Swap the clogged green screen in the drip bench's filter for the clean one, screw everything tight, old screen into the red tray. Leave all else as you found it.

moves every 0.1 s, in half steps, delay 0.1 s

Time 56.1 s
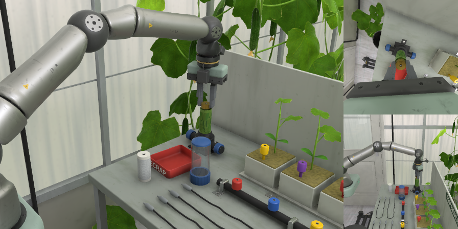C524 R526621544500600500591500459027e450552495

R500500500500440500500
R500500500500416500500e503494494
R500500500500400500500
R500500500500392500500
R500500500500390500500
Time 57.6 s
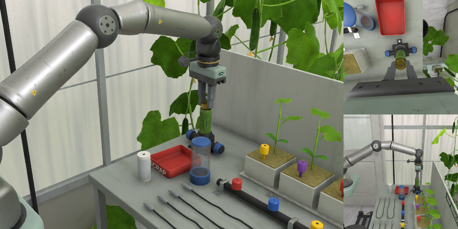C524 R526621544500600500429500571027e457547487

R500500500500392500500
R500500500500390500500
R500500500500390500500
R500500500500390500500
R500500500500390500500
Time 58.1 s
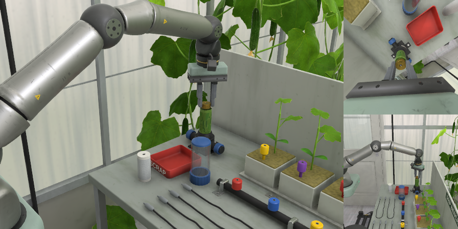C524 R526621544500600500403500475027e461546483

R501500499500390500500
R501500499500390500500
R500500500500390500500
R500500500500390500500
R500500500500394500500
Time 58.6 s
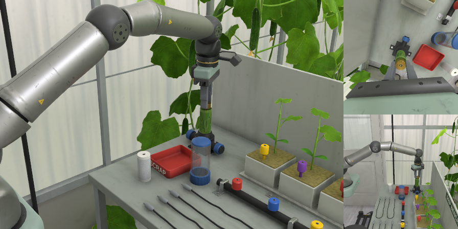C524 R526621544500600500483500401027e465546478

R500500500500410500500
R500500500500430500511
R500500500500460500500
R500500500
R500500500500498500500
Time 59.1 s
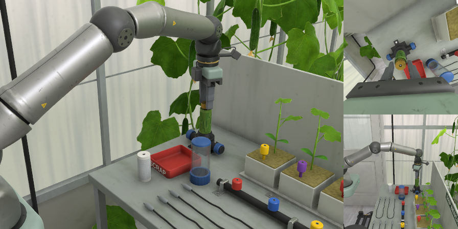C524 R526621544500600500536500407038e467546476

hold
hold
hold
R500500500500528500500e490498510
R500500500500560500500
R499500501500584500500
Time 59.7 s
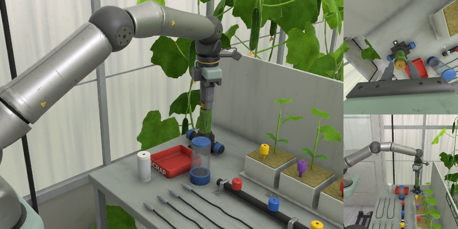C524 R526621544500600500522500402038e466546477

R500500500500600500500
R500500500500608500500
R500500500500610500500
R500500500500610500500
R500500500500608500500
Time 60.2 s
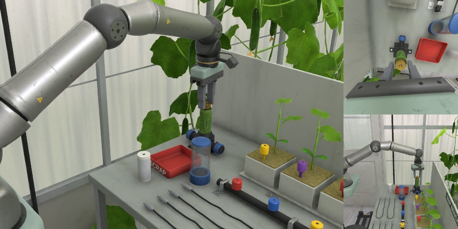C524 R526621544500600500432500427038e463546480

R500500500500608500500
R500500500500610500500
R500500500500610500500
R500500500500610500500
R500500500500610500500
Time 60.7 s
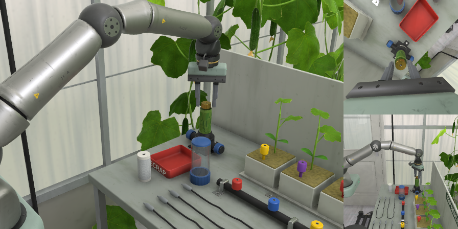C524 R526621544500600500402500522038e460546484

R500500500500608500500
R500500500501608501500
R500500500501610501500
R500500500500610500500
R500500500500610500500
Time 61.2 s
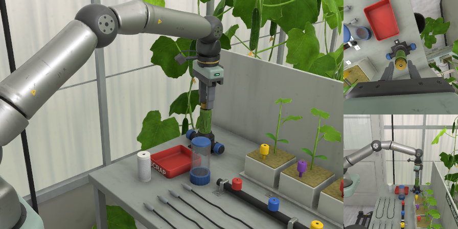C524 R526620544500600500469500595038e457547487

R500502500500610500500e485510519
R500502500500610500500
R499500501500608500500
R500498500501608501500
R501500499500610500500
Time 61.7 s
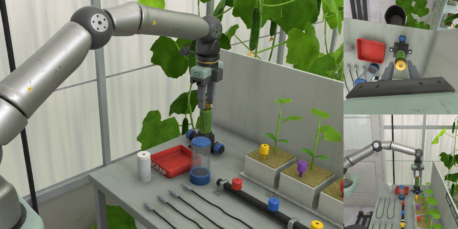C524 R526620544500600500574500567038e453549491

R500502500500610500500
R499500501500610500500
R500500500500606500500
R500500500500590500500
R501500499500570500500
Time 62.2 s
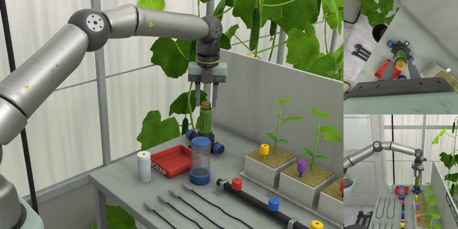C524 R526621544500600500599500483038e450551494

R501500499500540500500
hold
hold
R500500500500500500462
hold
hold
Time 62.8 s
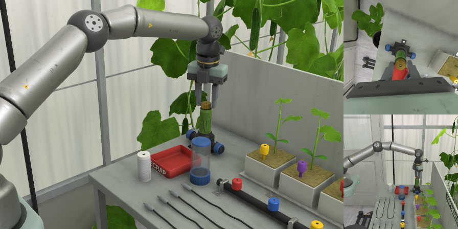C524 R526621544500600500591500459038e450552495

hold
hold
hold
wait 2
R500500500500474500500
R500500500500444500500
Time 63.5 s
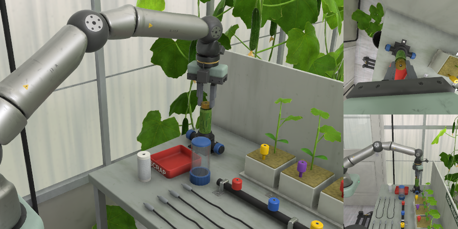C524 R526621544500600500592500461027e450552495

R500500500500422500500e504496496
R500498500500406500500
R500498500500398500500
R500498500500398500500
R500498500500398500500
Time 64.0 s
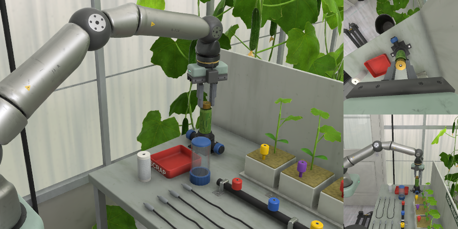C524 R526621544500600500591500541027e452550493

R500498500500396500500
R500498500500396500500
R500498500500398500500
R500498500500398500500
R500498500500396500500
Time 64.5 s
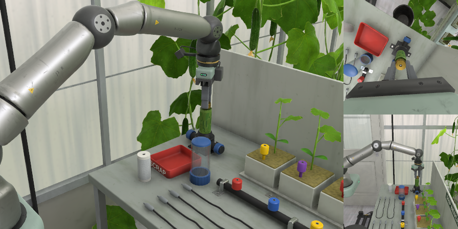C524 R526621544500600500517500599027e455548489

R500498500500396500500
R500498500500398500500e505496491
R500498500500398500500
R500496500500398500500
R500496500500398500500
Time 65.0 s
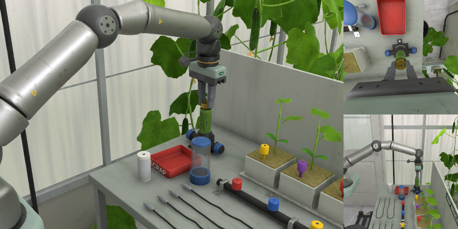C524 R526621544500600500428500569027e457547486

R500496500500396500500
R500496500500396500500
R500496500500398500500
R500496500500398500500
R500496500500398500500
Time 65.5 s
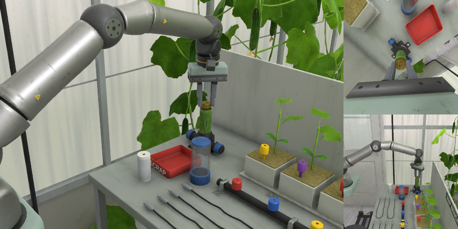C524 R526621544500600500402500479027e461546483

R500496500500398500500
R500496500500398500500
R500496500500398500500
R500496500500396500500
R501500499500396500500
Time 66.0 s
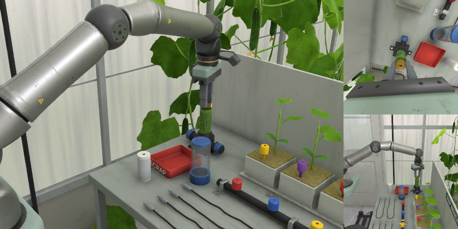C524 R526620544500600500462500407027e464546479

R500500500500400500500e507500493
R500500500500416500500
R500500500500434500500
R500500500500462500500
hold
